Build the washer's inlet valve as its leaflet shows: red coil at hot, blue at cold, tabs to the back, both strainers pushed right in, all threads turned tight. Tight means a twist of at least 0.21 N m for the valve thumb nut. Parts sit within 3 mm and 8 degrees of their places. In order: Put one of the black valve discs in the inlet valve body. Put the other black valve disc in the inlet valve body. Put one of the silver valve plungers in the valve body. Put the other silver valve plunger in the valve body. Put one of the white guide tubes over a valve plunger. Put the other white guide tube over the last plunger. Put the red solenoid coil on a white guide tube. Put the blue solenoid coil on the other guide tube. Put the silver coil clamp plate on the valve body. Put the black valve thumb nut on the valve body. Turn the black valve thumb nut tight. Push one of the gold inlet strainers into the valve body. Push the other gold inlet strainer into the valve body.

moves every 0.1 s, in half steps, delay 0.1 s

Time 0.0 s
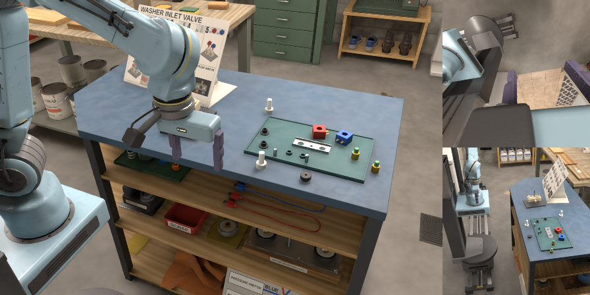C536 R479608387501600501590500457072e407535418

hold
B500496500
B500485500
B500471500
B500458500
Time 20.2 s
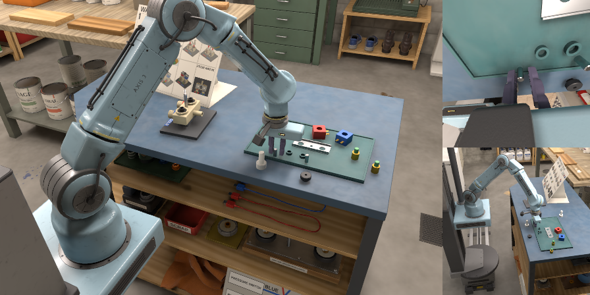C536 R533666467500600500593500464019e477561444

hold
hold
hold
hold
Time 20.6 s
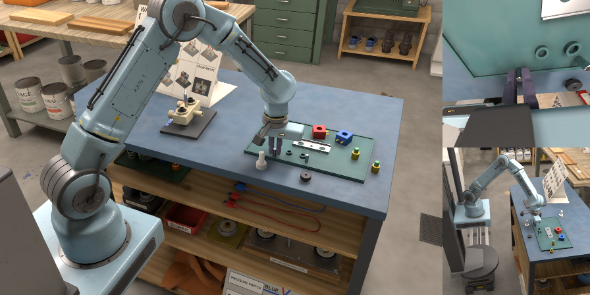C536 R533667467500600500593500464009e477561444

R500498500
R500484500
R495470504
R476454521
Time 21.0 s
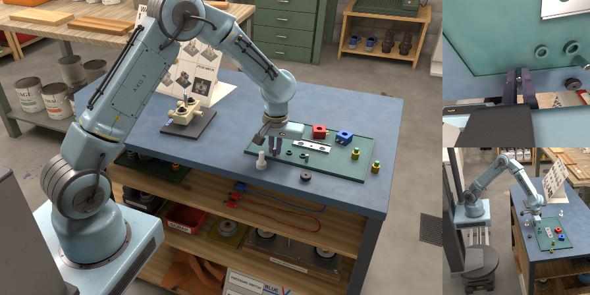C536 R533665467500600500593500464009e476561444

R455446541
R441448554500500500500
R433456560
R428460565
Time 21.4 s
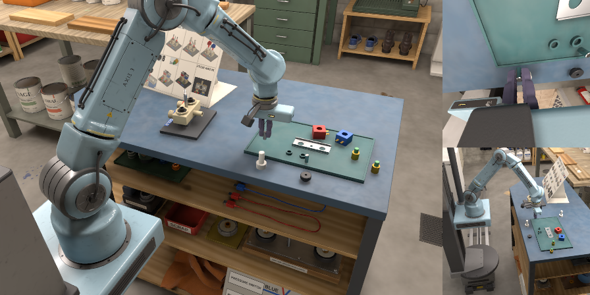C536 R524654474500600500593500464009e467555444

R430462566
R430464566
R430464566
R427462566503500499500
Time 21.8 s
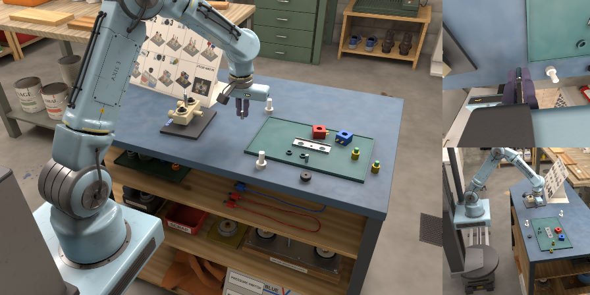C536 R508646488500600500593500464009e455550447

R429464563
R429464563
R429464567
R429470567e458502520
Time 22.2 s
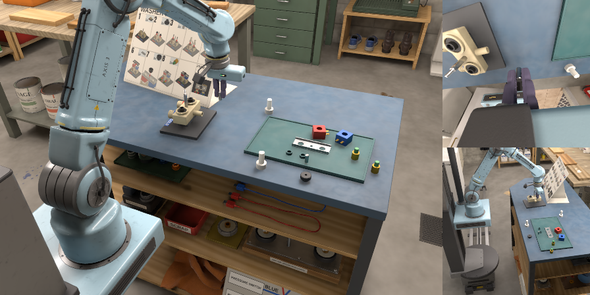C536 R492638503500600501593500464009e445548448

R426476568
R427498566
R435524560
R453548542
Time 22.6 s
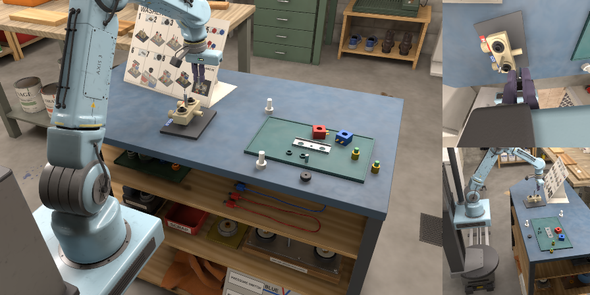C536 R477633517500600501593500464009e437549454

R474558522
R491550508
R498532503
R500514500
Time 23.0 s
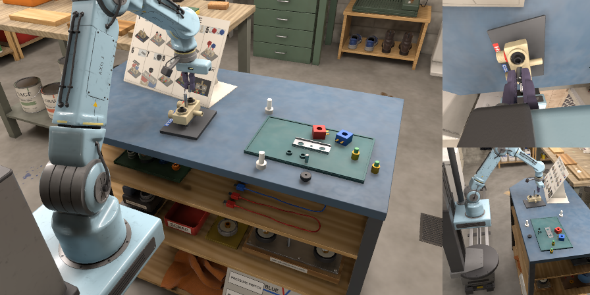C536 R470644524500600501593500464009e436554461

hold
R500500500501500498500
hold
hold
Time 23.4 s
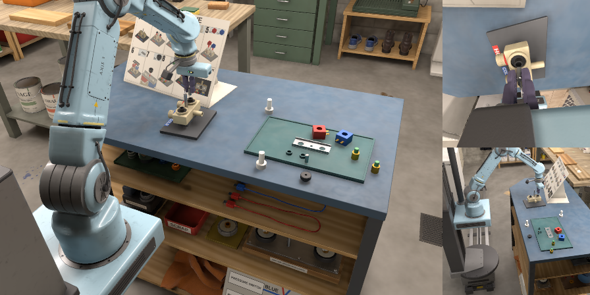C536 R470646524500600501593500464009e436554461

R500508500499500502500
R500516500496500502500
R502520501
R500520500
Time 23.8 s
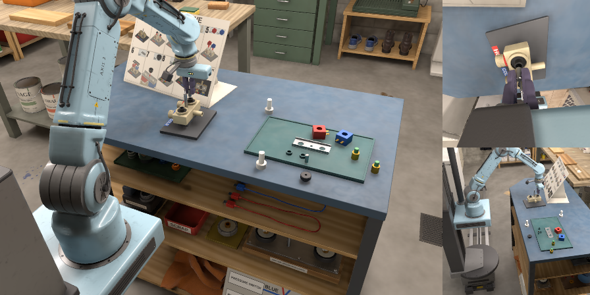C536 R469648524500600500593500464009e436555462

R501516498
R500512500
hold
hold
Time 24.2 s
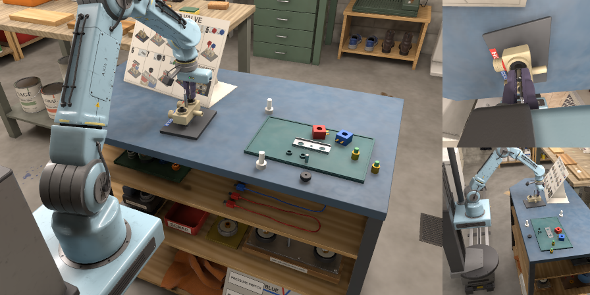C536 R470651524499600500593500464009e437557464

R500502500500500500510
hold
hold
hold
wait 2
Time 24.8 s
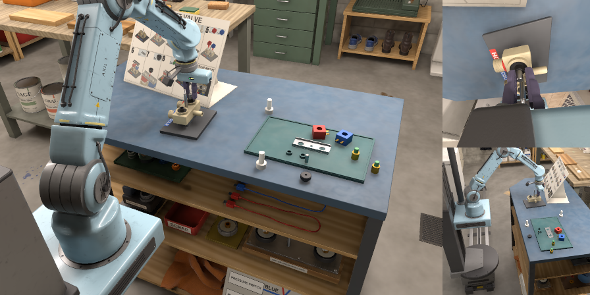C536 R470652524500600500593500464019e437557464

R500496500
R499486502
R500470500
R507446492
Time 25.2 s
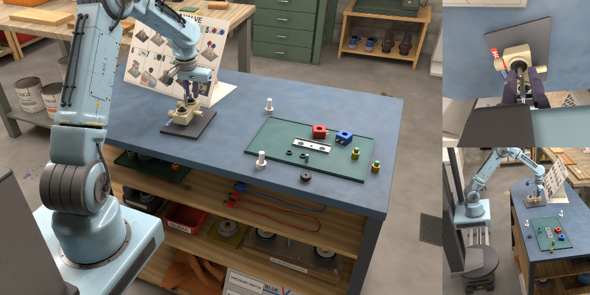C536 R469650524500600500593500464019e437556463

R522428483
R549438464
R572462444
R582488434
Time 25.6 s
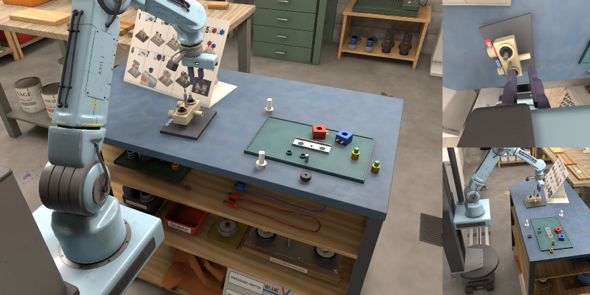C536 R477637518500600500593500464019e438551457

R586504432
R585518434
R584522435
R582522434
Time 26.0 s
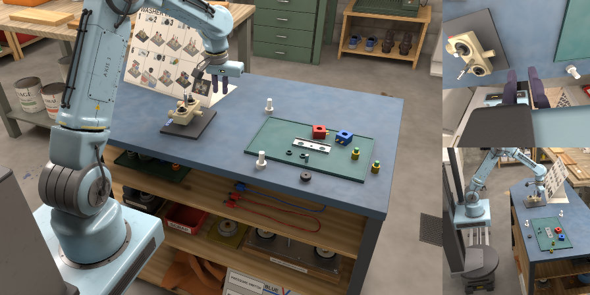C536 R496638503500600500593500464019e446549450

R585524434
R586524432e544512491
R585524434
R585524434
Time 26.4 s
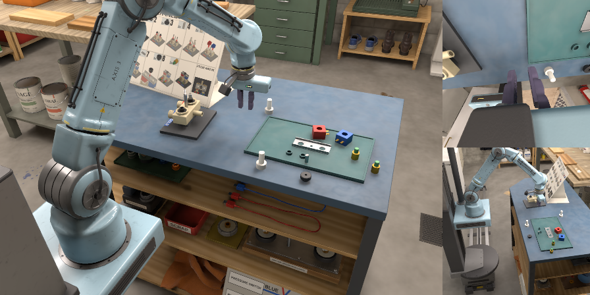C536 R514643489500600500593500464019e456551447

R585524434
R584522435
R584524435
R584526435
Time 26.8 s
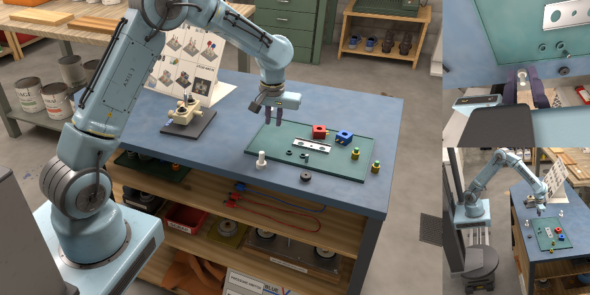C536 R533648474500600500593500464019e468556444

R581528436
R571532442
R557536454
R537534473
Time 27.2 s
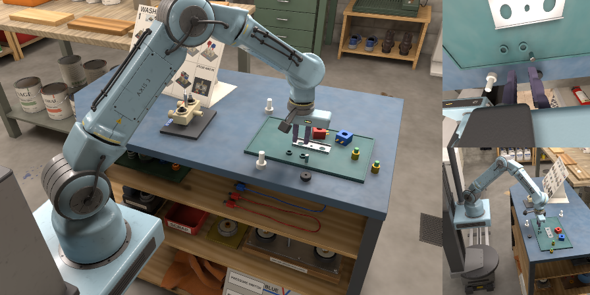C536 R549655461500600500593500464019e481562440

R517526487
R505512496
R500504500
hold
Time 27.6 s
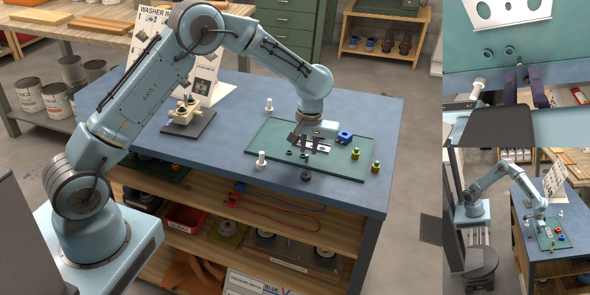C536 R553660458500600500593500464019e486566439

hold
R503508499
R504518500
R504526500
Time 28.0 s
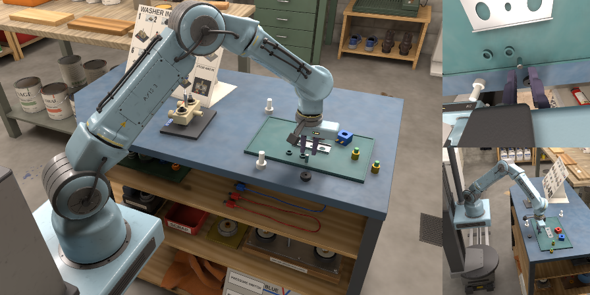C536 R553661458500600500593500464019e487567439

R502526501
R500520500
R500514500
hold
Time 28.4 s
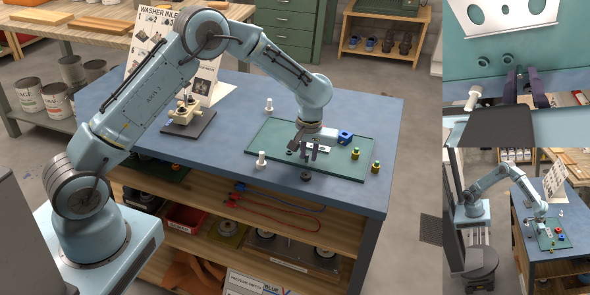C536 R554666458500600500593500464019e489569440

hold
R498500499500500500481
hold
R500500500
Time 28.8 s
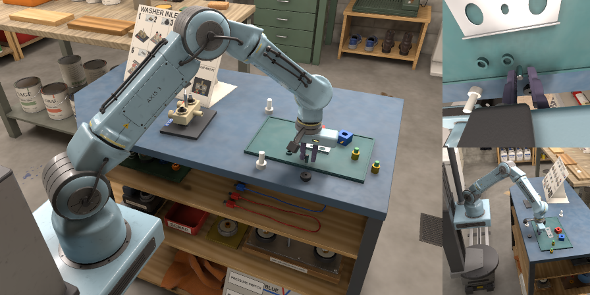C536 R554666458500600500593500464014e489570440

hold
hold
hold
R500498500
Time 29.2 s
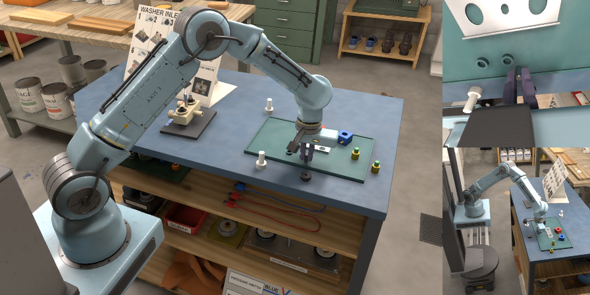C536 R554666458500600500593500464008e489570440

R499484502
R493468505
R467458518
R439458534
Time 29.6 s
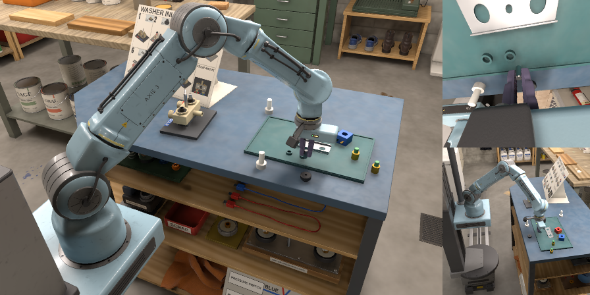C536 R552662459500600500593500464008e487568439

R418464545e435456520
R409472549
R407478552
R407480552
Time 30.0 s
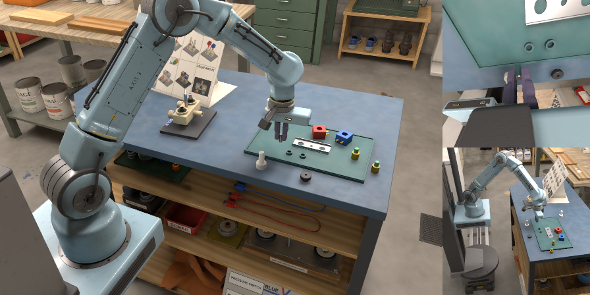C536 R534655469500600500593500464008e474558443

R404482553502500501500
R405482551
R405482551
R407482552
